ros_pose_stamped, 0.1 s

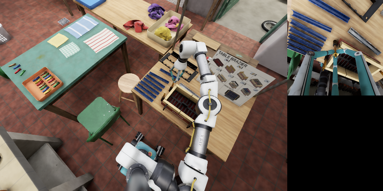R 650 88 159, -15 -5 -99, -12 -99 7, 8, tips 0 -9 199, 9 6 199, -10 6 199. Base. Camera 106 29 970, 34 22 -91, 53 -85 0
pose: {position: {x: 0.6505, y: 0.0877, z: 0.1592}, orientation: {x: 0.995, y: -0.064, z: -0.071, w: 0.030}}
gripper: {position: 0.0080}
thumb: {thumb_x: 0.0000, thumb_y: -0.0087, thumb_z: 0.1986}
index: {index_x: 0.0089, index_y: 0.0060, index_z: 0.1990}
middle: {middle_x: -0.0100, middle_y: 0.0061, middle_z: 0.1988}
base: {forward: 0.0000, left: 0.0000, turn_left: 0.000}

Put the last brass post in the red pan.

pose: {position: {x: 0.6502, y: 0.0888, z: 0.1562}, orientation: {x: 0.995, y: -0.064, z: -0.063, w: 0.034}}
gripper: {position: 0.0067}
thumb: {thumb_x: 0.0000, thumb_y: 0.0060, thumb_z: 0.1928}
index: {index_x: -0.0109, index_y: -0.0052, index_z: 0.1899}
middle: {middle_x: 0.0094, middle_y: -0.0057, middle_z: 0.1902}
base: {forward: 0.0001, left: 0.0000, turn_left: 0.000}
